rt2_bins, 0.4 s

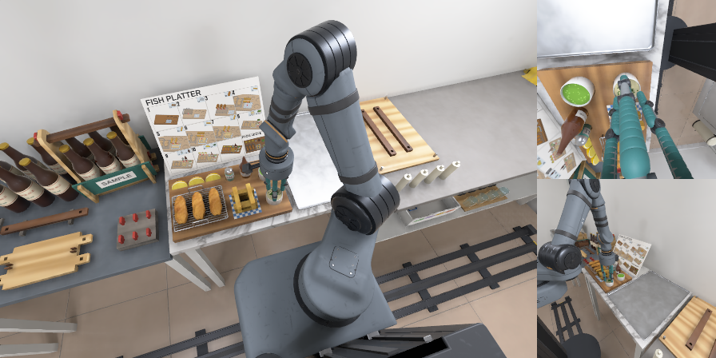R 414 10 71, -1 0 -100, -77 -64 1, 42. Base. Camera 8 150 801, 53 -15 -84, -27 -96 0

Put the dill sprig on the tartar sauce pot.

0 128 128 138 128 128 128 170 128 128 128
